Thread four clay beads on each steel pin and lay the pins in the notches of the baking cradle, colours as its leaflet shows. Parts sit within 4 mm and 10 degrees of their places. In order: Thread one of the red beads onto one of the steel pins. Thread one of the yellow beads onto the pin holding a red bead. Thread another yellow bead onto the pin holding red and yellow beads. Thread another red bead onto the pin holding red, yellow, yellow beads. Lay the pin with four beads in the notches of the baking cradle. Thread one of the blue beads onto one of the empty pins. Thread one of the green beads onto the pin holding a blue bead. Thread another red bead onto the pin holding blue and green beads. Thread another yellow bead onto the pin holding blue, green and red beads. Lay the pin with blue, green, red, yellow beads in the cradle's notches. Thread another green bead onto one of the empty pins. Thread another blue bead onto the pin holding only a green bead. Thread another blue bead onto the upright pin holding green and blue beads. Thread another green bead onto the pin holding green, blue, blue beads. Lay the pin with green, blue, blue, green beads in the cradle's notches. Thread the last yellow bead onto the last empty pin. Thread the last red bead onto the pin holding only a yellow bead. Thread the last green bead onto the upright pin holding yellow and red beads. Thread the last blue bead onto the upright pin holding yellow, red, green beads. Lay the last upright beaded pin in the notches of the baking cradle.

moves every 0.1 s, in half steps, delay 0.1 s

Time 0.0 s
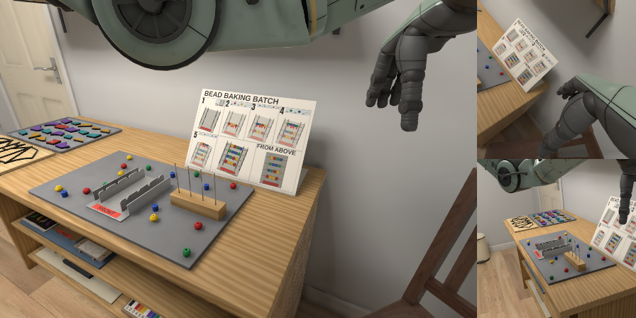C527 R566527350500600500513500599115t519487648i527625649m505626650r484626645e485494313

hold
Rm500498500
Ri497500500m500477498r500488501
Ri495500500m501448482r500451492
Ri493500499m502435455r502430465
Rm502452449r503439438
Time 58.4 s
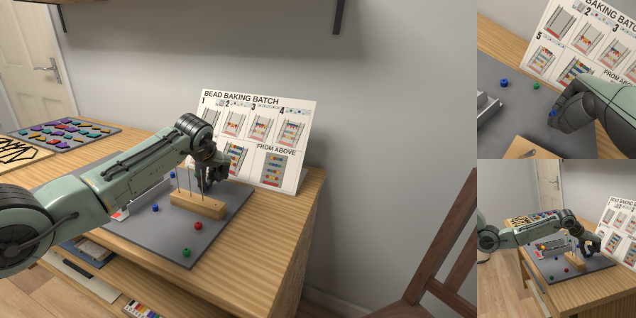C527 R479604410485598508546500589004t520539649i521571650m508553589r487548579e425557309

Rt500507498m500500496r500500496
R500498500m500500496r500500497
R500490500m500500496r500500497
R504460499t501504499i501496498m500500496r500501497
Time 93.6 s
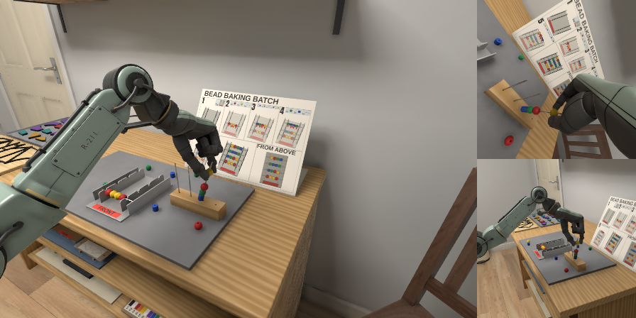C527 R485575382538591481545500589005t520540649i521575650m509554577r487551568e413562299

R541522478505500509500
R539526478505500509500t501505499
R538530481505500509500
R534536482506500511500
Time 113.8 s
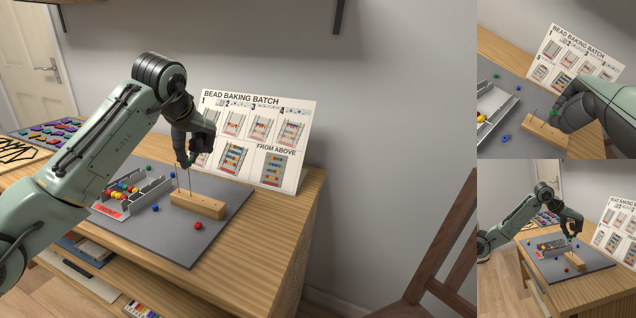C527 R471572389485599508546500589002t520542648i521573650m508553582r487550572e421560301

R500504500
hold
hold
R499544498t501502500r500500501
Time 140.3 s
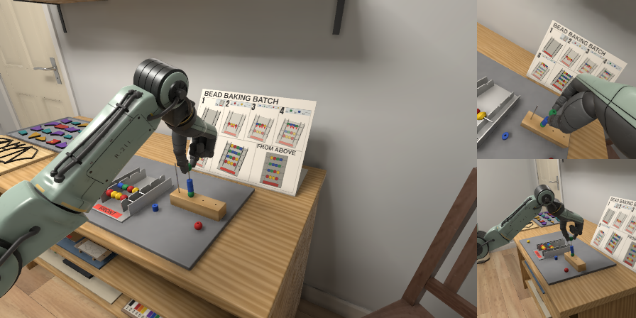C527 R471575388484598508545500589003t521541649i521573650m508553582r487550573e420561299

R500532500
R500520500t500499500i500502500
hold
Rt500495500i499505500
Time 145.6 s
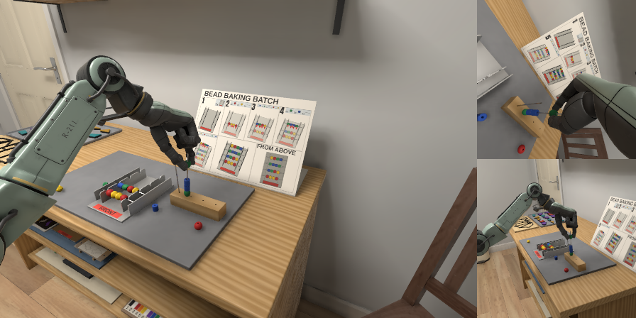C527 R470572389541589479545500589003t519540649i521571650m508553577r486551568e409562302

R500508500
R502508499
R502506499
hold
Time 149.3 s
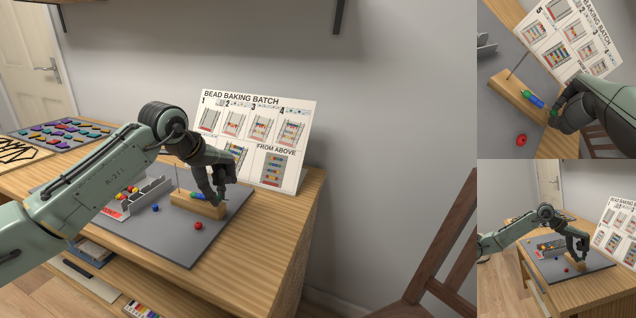C527 R490592379520597490545500589003t519540649i521571650m508553577r486551568e415563294

hold
hold
hold
hold
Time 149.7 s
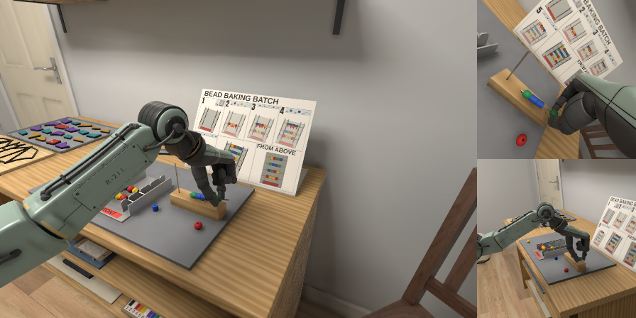C527 R490592379520597490545500589003t520540648i521571650m508553577r486551568e415563294

hold
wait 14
R504500499507500515500t501508498i501492498m500501499
R506498498513500527500t501509498
R507496496515500531500r500500499
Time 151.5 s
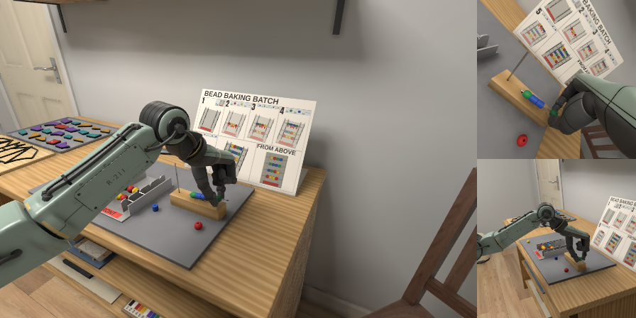C527 R490592379516598492545500589003t520540648i521571650m508553577r486551568e416563294

R507496496515500533500i501491497m500500499
R508494497515500533500
R506492498517500532500
R505494496516500530500
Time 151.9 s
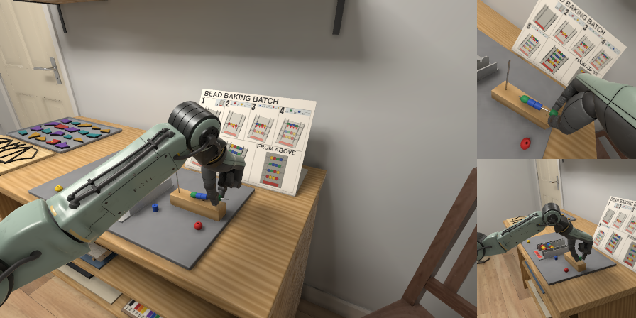C527 R490592378491600504545500589003t520540649i521571650m508554576r486551567e422561295

R505492496515500531500
R500486500515500533500
R497478503517502532500
R492474503517502532500
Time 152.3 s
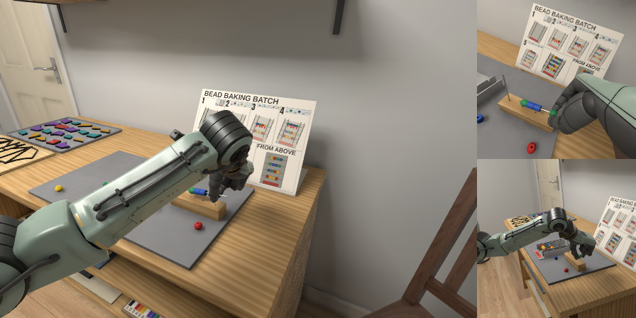C527 R490589379468593516545500589003t520540649i521571650m508554576r486551567e429559296

R489472506516500530500
R484472508515500531500
R480472511515500531500
R479474511513500527500
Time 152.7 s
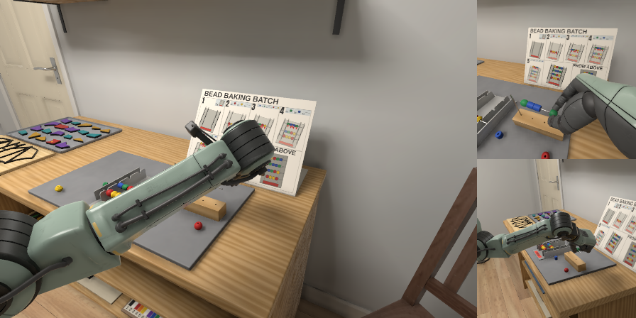C527 R486582380447580527546500589003t520540649i521571650m508554576r486551567e433558295

R480478509511500521500
R487486506
R496496501501500504500
hold
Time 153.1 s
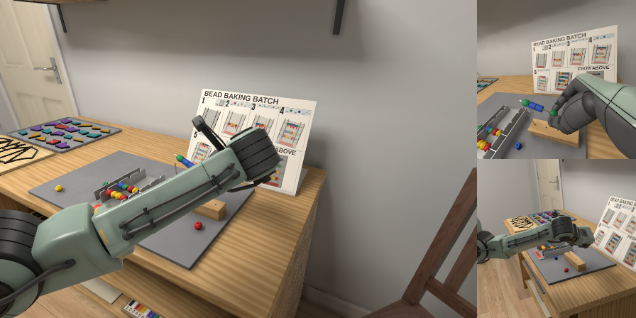C527 R482577383435569533545500589003t520540649i521571650m508554576r486551567e434557295

hold
hold
R499498504
R491482524494500496500
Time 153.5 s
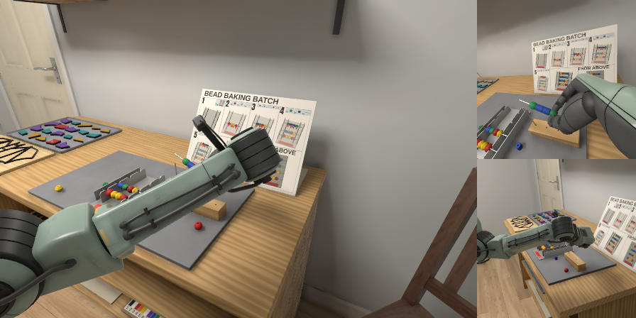C527 R482577383435568533545500589003t520540649i521571650m508554576r486551567e434557295

R482470548487500492500
R468476570482498489500
R455490578479498488500
R441502577477500487500
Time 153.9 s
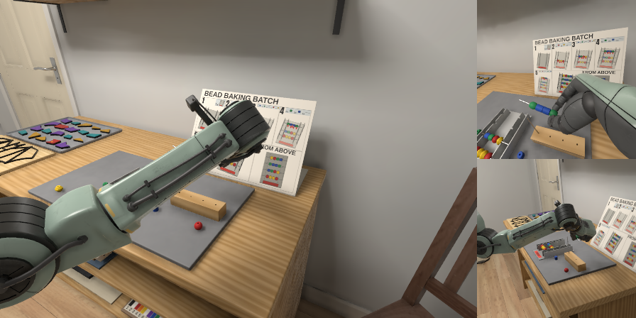C527 R478573392438574526545506589003t520540649i521571650m508554576r486551567e435556301

R432510567476500485500
R422516551476498485500
R415522535476500485500
R411526519476500485500
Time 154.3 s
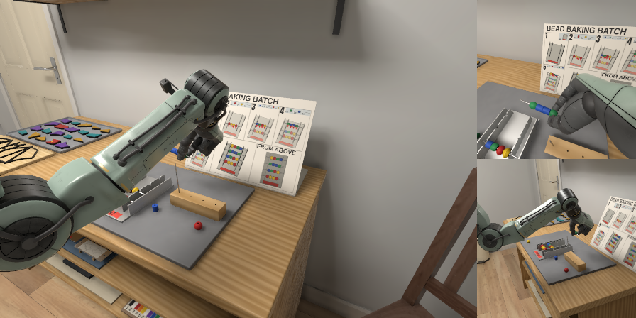C527 R464576406446584510545518587003t520540649i521571650m508554576r486551567e430554311

R411530506477498487500
R414536495477498487500
R421540484479498488500
R442540484484500491500
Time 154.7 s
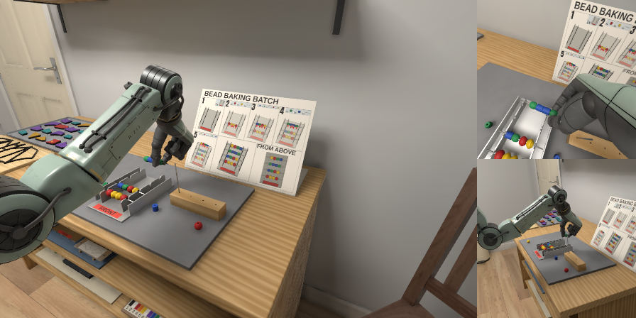C527 R444583407456590494548529583003t520540649i521571650m508554576r486551567e420556314

R464538487487500494500
R485524492
hold
R500500500t500509497
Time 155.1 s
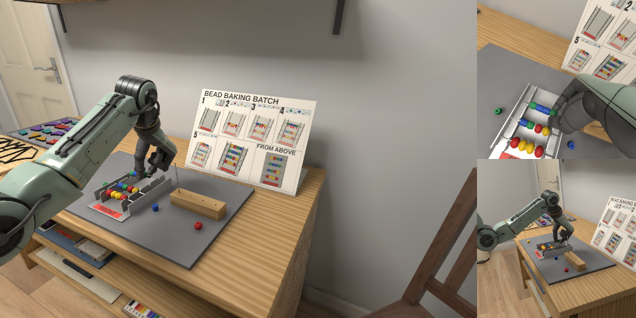C527 R435591404461591485549534580003t520540649i521571650m508554576r486551567e414558311

hold
hold
hold
hold
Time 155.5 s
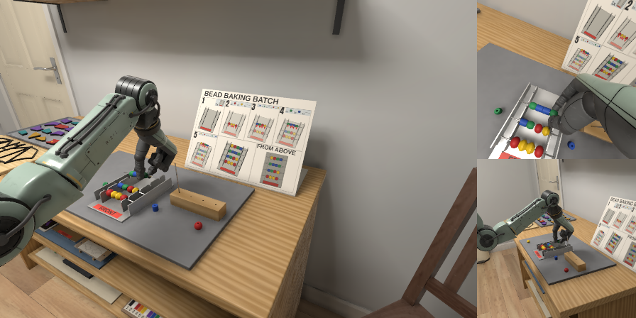C527 R435591404461591485549534580003t519540648i521571650m508554576r486551567e414558311

R500510500499500496500
R498520501498502494500
R496524501496502493500
R496520501496500493500
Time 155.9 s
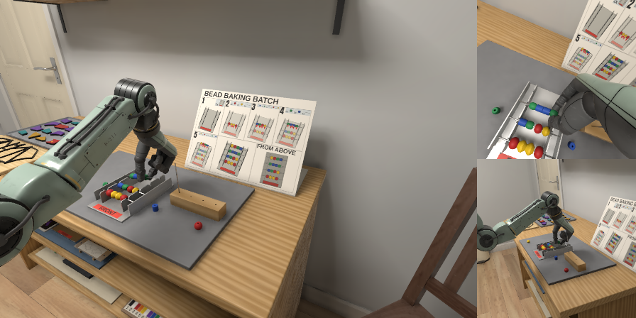C527 R435593404463591485550534580003t519540648i521571650m508554576r486551567e414558311

R493514504498500494500
R489510506
R491504503
R498502501
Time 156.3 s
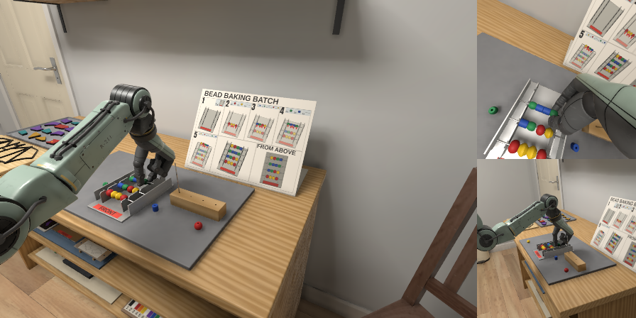C527 R434597405466593483552534579003t519540648i521570650m508554576r486551567e412559311

R504502499
R508502497501500502500
R506506498
R502508499501500502500
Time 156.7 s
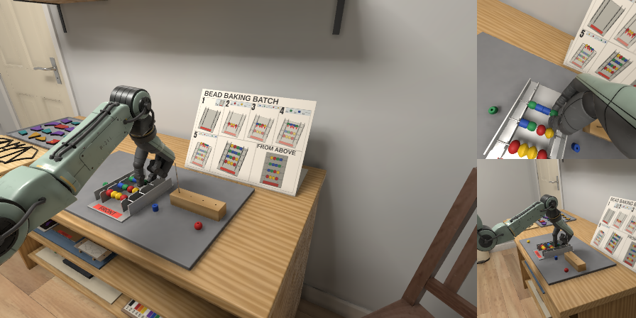C527 R434597405466592483552534579003t519540648i521571650m508554576r486551567e412559311

hold
hold
hold
hold
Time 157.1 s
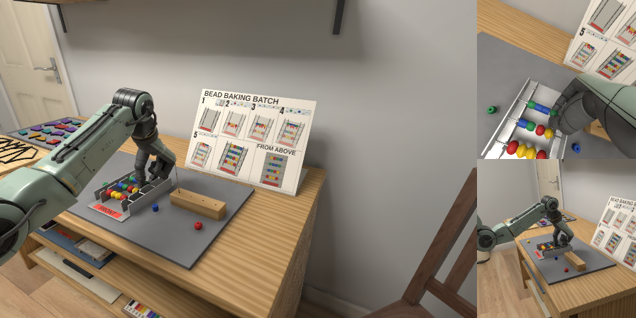C527 R435598405465592483551534579003t519540648i521571650m508554576r486551567e412559311

R502498499504500505500
R502496499506500511500
R503496497
R504498499
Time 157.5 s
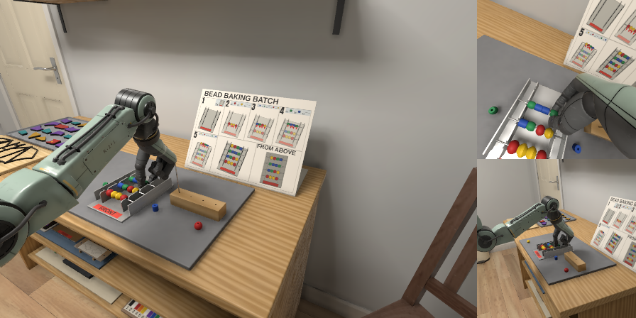C527 R434598405461591485550534580003t519540648i521571650m508554576r486551567e413559310

R502500499501500502500t502509498
R502500499
R502500499499500498500
R502502499498502494500
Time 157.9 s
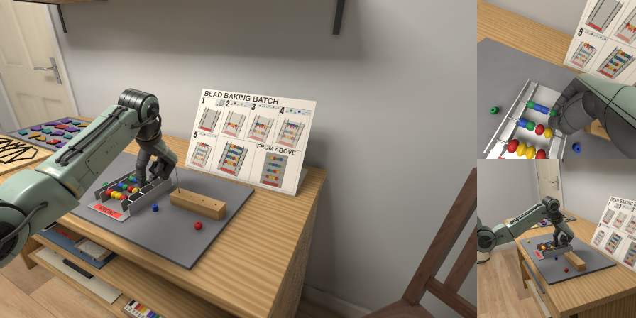C527 R435598404460591486549534580003t519540649i521570650m508554576r486551567e414559310

R500502500497502492500
R498502501496500493500
Rt502508498i501493498
R500502500
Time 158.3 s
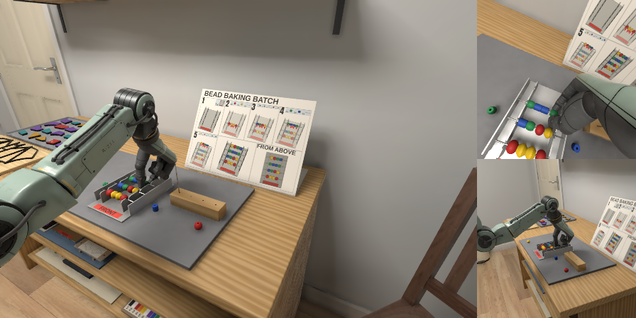C527 R435598404464592484551534579003t519540649i521570650m508554576r486551567e413559310

hold
Rt502509498
Ri501492498
hold
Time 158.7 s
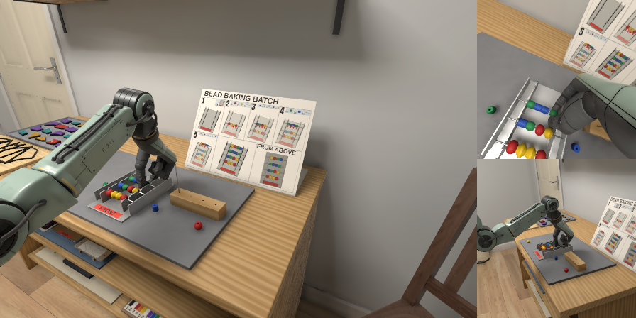C527 R435598405465592484551534579004t520540649i521571650m508554576r486551567e413559310

hold
Ri501491497
hold
Rt501505499i501495499
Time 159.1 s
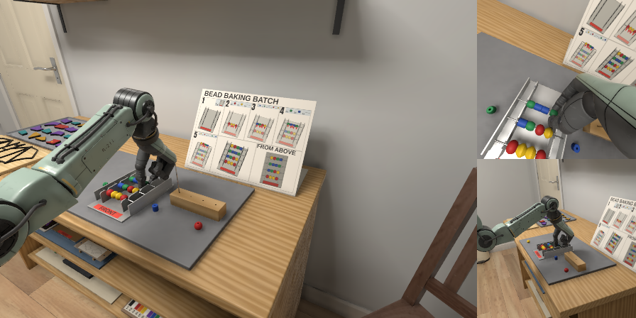C527 R435598404465592484551534579003t520540649i521571650m508554576r486551567e413559310

Rt500501500i500499500
R502500499501500502500t500499500i500501500
hold
R500500500503502501500t500499500i500501500
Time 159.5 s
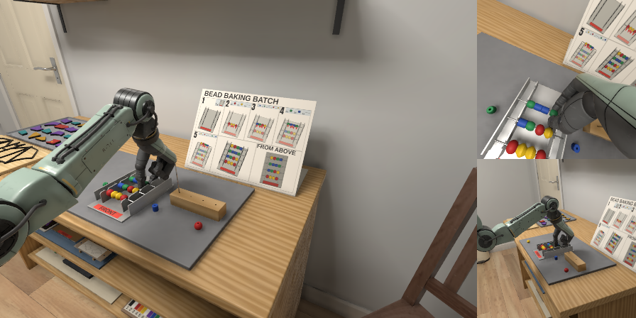C527 R435598404464592484551534579005t519539649i521572651m508554576r486551567e413559310

Rt500499500i499502500
R502498499t500496500i499505500
R500494500501496497500i499507499m500499506r500498505
R500490500503492495500m500499505r500499506
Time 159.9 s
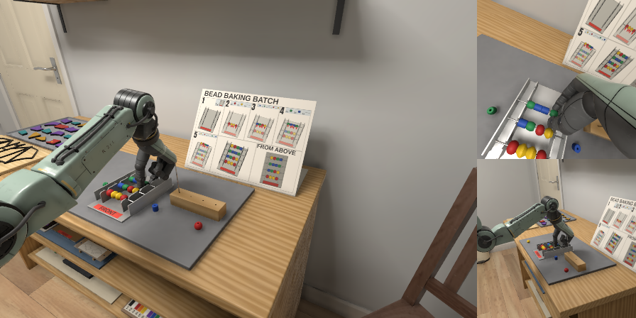C527 R435598404463592485551533579007t519537649i521573650m508554576r486551567e413559310

R498488501503492495500t500500499i499505500m500499509r500499506
R497488499501492496500t500501500m500500505r500499507
R496488499500492494500i500499500m500501505r500499506
R489488506502492493500i500497500m500500503r500499505
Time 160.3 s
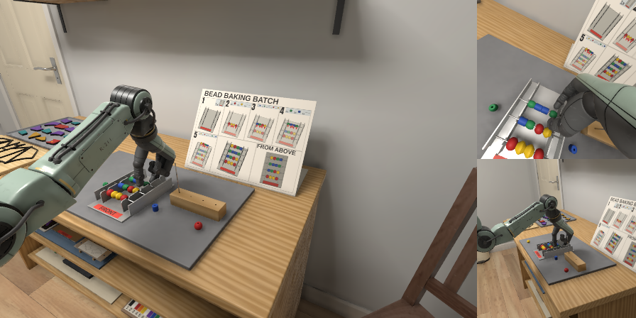C527 R435596404468593484548530582012t519535648i520580650m508553584r486550575e412559310

R475492513503494495500m499500503
R464498518501496497500i500498500
R460504520m500500502
R468510517m500500502
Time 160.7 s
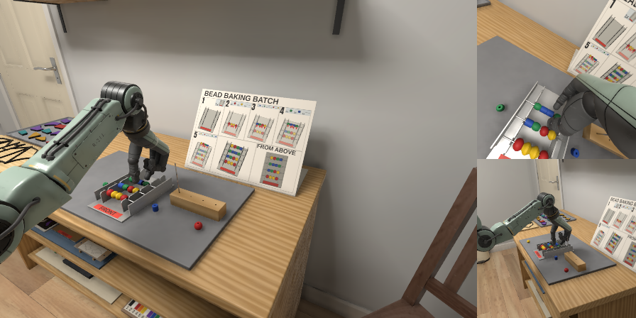C527 R430594407472595484545527585011t519536649i520578650m508553588r486549579e410559311

R484518510
R496518501
R499510498
hold
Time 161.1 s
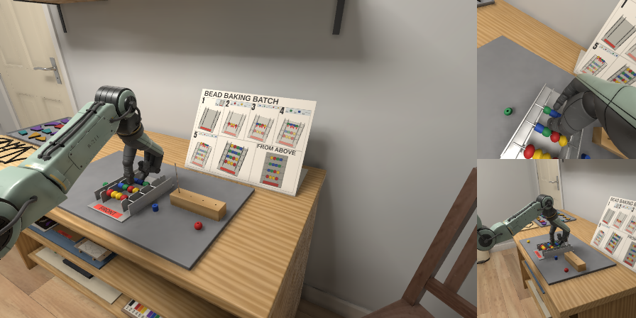C527 R426598409473595484545528585011t519535649i520578650m508553589r486549579e409559311

hold
hold
hold
hold
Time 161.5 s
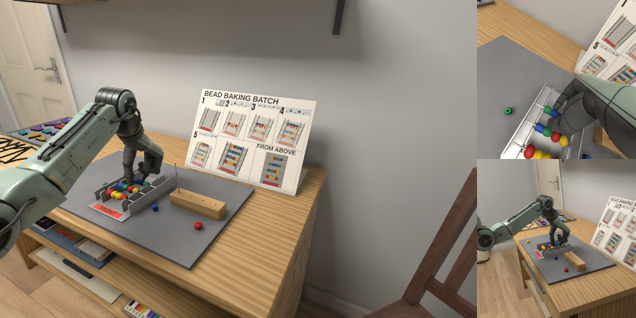C527 R426598409472595484545527585011t519535649i520578650m508553589r486549579e409559311

hold
Rt500504500i500497500
Rt500506500i500495500
Rt500506500
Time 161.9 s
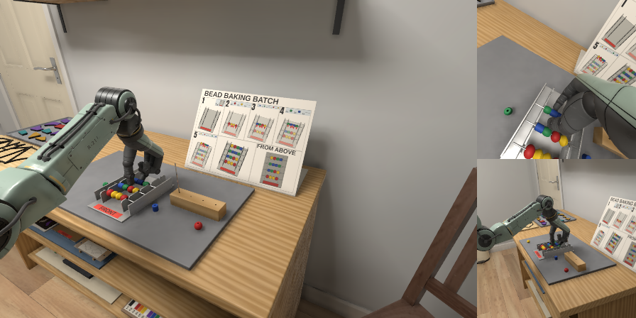C527 R426598409472595484545527585008t519537649i521576650m508553589r486549579e409559311

Rt500506500i501495500
Rt500506500i501495500
Rt500503499i500497499
Rt500504498i500496498m500500497r500500498
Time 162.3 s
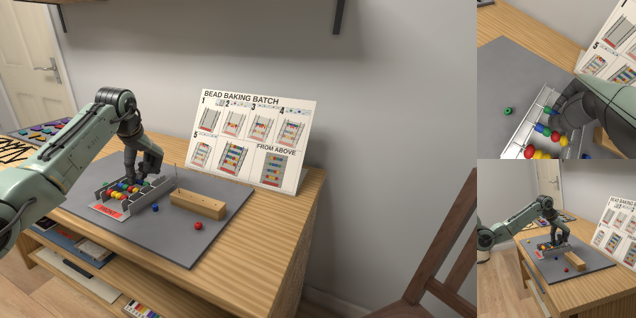C527 R426598409472595484545527585002t519542650i521573651m508553589r486549579e409559311

Rm500500496r500500496
hold
Rt501504499m500500496r500500497
Rr500501497
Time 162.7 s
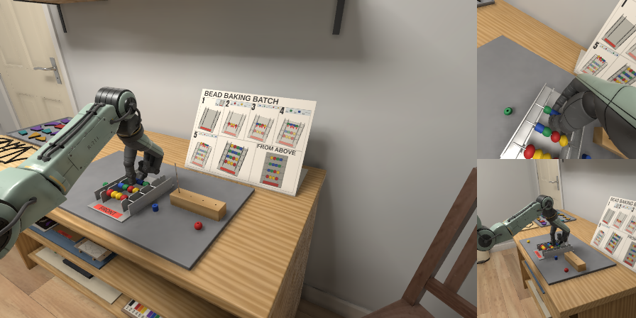C527 R426598409472595484545527585002t519542649i521572650m508553586r486549576e409559311

hold
R502500499
R504500499
R504500499
